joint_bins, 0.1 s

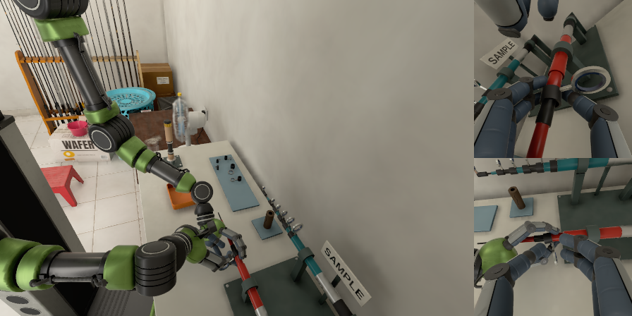R joints 0 -10 105 57 -77 45, 526 -93 158, 68 29 -67, 39 -92 0, 18, tips 0 -18 145, 12 17 146, -12 17 146. L joints -17 5 64 58 -50 -36, 575 -69 81, 74 -66 -13, -49 -39 -78, 12, tips 0 15 145, 12 -16 146, -12 -13 146. Torso joints 707. Base. Camera 512 -446 747, 5 79 -61, 100 0 9

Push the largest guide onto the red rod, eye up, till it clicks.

128 127 128 129 129 126 38 128 128 128 128 128 128 128 128 128 130 130 126 132 121 133 20 128 129 129 128 128 128 128 128 128 128 128 128 128
